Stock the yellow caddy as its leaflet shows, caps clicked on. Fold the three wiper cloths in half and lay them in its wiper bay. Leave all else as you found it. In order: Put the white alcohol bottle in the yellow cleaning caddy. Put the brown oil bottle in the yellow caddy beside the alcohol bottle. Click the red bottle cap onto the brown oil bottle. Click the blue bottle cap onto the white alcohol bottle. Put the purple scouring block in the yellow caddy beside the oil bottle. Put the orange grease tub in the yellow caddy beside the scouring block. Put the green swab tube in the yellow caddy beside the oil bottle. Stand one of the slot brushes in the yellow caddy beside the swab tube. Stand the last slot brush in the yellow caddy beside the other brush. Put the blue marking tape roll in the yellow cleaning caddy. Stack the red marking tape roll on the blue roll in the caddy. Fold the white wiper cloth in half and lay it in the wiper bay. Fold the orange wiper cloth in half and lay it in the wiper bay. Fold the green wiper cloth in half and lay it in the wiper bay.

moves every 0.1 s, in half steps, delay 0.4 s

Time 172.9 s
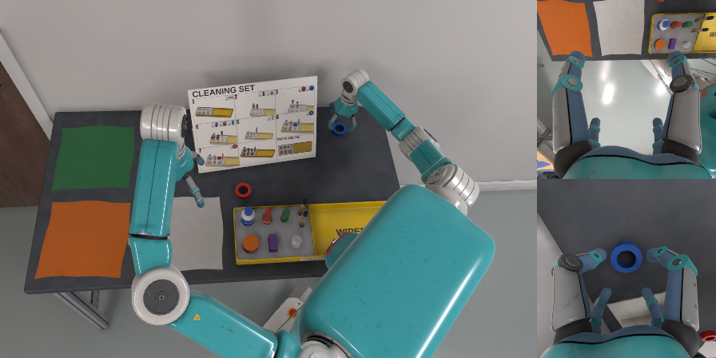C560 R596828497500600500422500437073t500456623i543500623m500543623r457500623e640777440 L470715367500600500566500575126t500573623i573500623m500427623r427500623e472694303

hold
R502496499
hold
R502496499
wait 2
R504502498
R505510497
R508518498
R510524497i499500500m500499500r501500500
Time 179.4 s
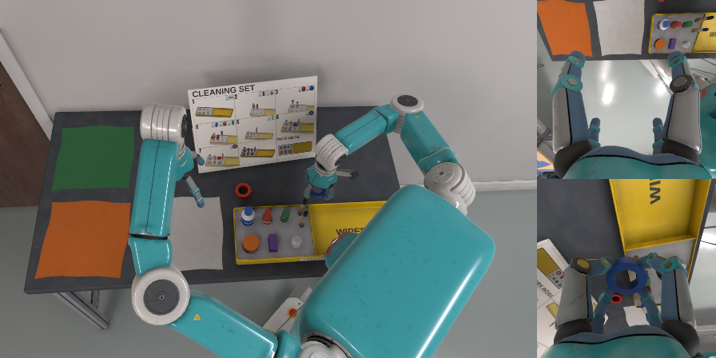C560 R563799410500600500422500437047t500471623i530500622m500531623r470500623e621755452 L470715367500600500566500575126t500573623i573500623m500427623r427500623e473694303

R472512429t500516494i479499491m499477491r523499490e432514460
R477528438i479499491m499477491r523499490e447526459
R486552462i479499492m499477491r523499491
R495570485i479499492m499477491r523499491
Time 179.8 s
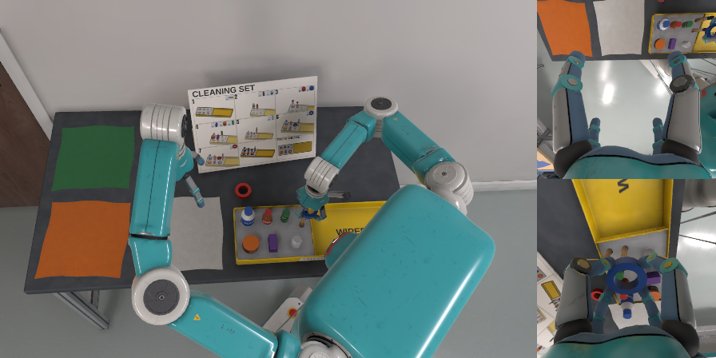C560 R556799393500600500422500437047t500471623i530500622m500531623r470500623e602753448 L470715367500600500566500575126t500573623i573500623m500427623r427500623e473694303

R501564497i479499492m499477491r523499491
R502544499i479499492m499477491r523499491
R502522499i479499492m499477491r523499491
Ri479499492m499477491r523499491
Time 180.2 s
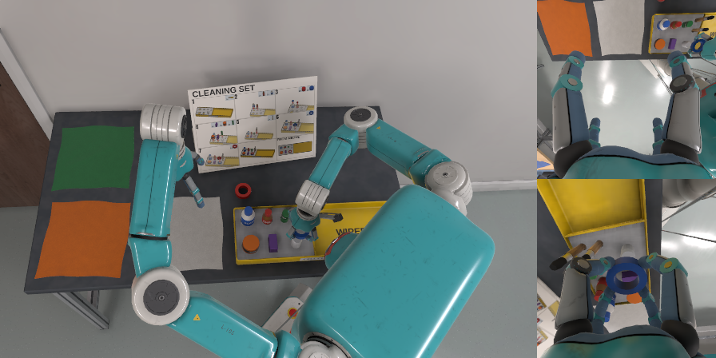C560 R551806380501600500422500437047t500471623i530500622m500531623r470500622e590758440 L470716367500600500566500575126t500573623i573500623m500427623r427500623e473694303

Ri479498492m498477491r523498491
Ri479498492m498477491r523498491
Ri479498492m498477491r523498491
R502500499i479498492m498477491r523498491
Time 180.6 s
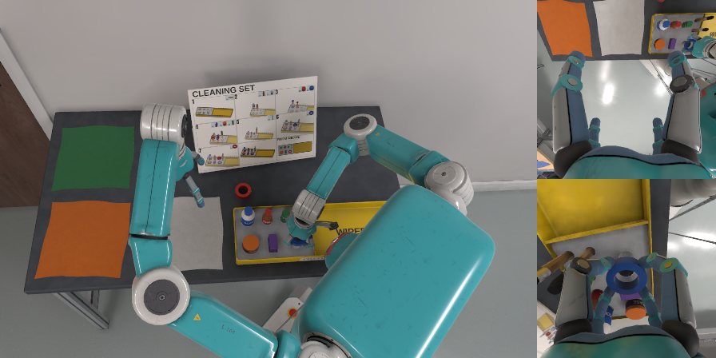C560 R551817380500600500422500437047t500471623i530500622m500531623r470500622e593763438 L470715367500600500566500575126t500573623i573500623m500427623r427500623e473694303

R502504499i479498492m498477491r523498491
Ri479498492m498477491r523498491
Ri479498492m498477491r523498491
Ri479498492m498477491r523498491
Ri479498492m498477491r523498491
R500498500i479498492m498477491r523498491
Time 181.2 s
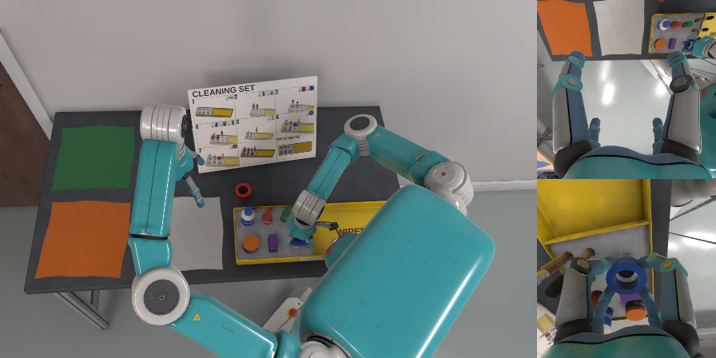C560 R551818380500600500422500437047t500471623i530500622m500531623r470500622e593764438 L470715367500600500566500575126t500573623i573500623m500427623r427500623e473694303

R500504500i479498492m498477491r523498491
R502510499i479498492m498477491r523498491
R502512499i479498492m498477491r523498491
R502510499i479498492m498477492r523498491
R501504497i479498492m498477492r523498491
Ri479498492m498477492r523498491
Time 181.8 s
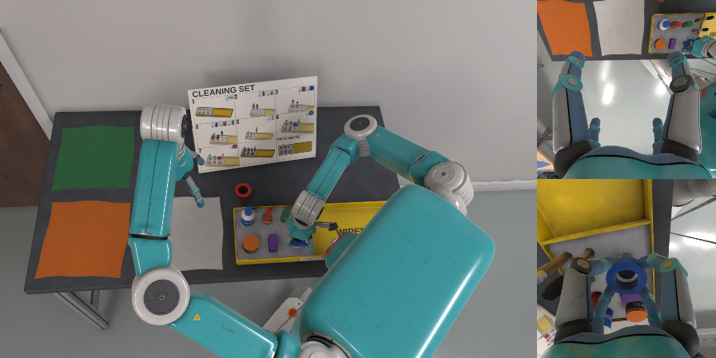C560 R551819380500600500422500437047t500471623i530500622m500531623r470500622e593764438 L470715367500600500566500575126t500573623i573500623m500427623r427500623e473694303

Ri479498492m498477491r523498491
Ri479498492m498477491r523498491
R502498499i479498492m498477491r523498491
R502502499i479498492m498477491r523498491
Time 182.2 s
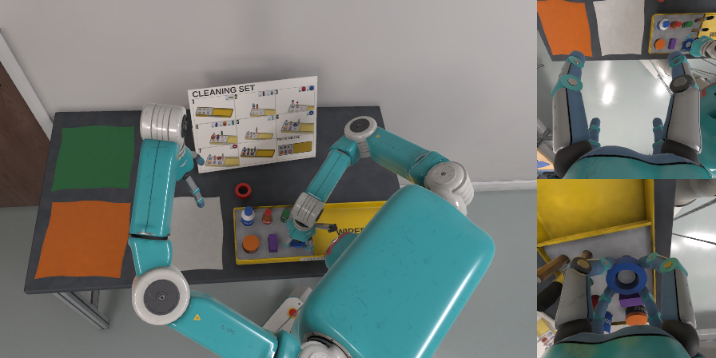C560 R551821380500600500422500437047t500471623i530500622m500531623r470500623e593765438 L470715367500600500566500575126t500573623i573500623m500427623r427500623e473694303

R502506499i479498492m498477491r523498491
R502508499i479498492m498477491r523498491
R502512499i479498492m498477491r523498491
R502514499i479498492m498477491r523498491
R502514499i479498492m498477491r523498491
R499514498i479498492m498477491r523498491
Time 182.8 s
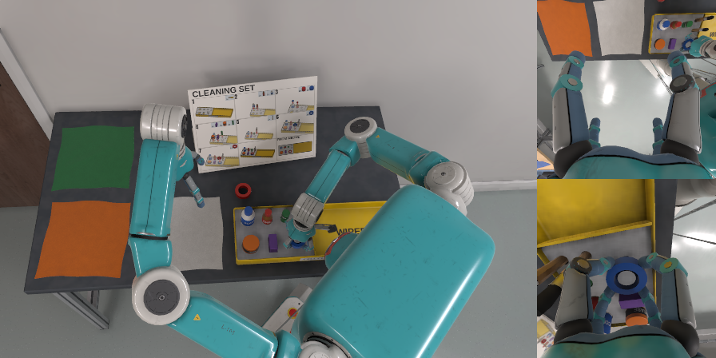C560 R551822380500600500422500437047t500471623i530500622m500531623r470500623e594766438 L470715367500600500566500575126t500573623i573500623m500427623r427500623e473694303

R499514498i479497492m498477491r523498491
R502510499i479497492m498477491r523497491
R502506499i479497492m498477491r523497491
R502502499i479497492m498477491r523497491
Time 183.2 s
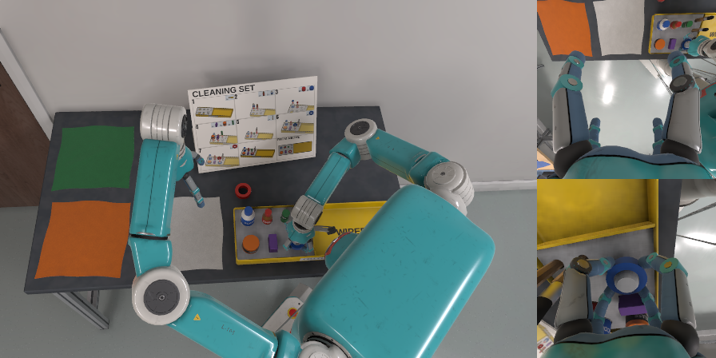C560 R551826380500600500422500437047t500471623i530500622m500531623r470500623e594767437 L470715367500600500566500575126t500573623i573500623m500427623r427500623e473694303

R502500499i479497492m498477491r523497491
Ri479497492m498477491r523497491
Ri479497492m498477491r523497491
Rt500512496i484498494m498482494r518498494
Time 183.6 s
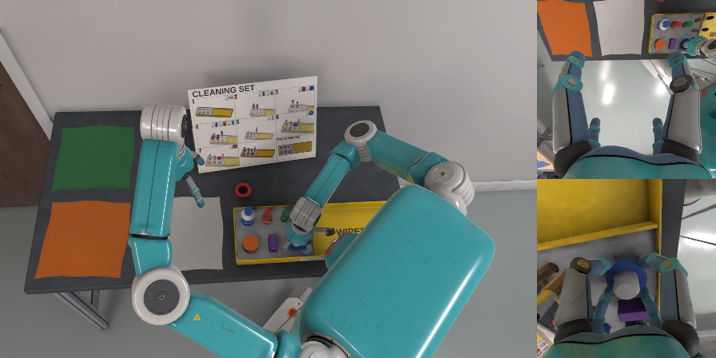C560 R551828380500600500422500437047t500471623i530500622m500531623r470500623e595768436 L470715367500600500566500575126t500573623i573500623m500427623r427500623e473694303

Rt500504499i494499499m499494499r506499499
Rt500499500i501500500m500501500r499500500
Rt500498500i502500500m500502500r498500500
Rt500497500i503500500m500503500r497500500
Rt500496500i504500500m500504500r497500500
Rt500496500i504500500r496500500
Rt500497500
Rt500498500i502500500
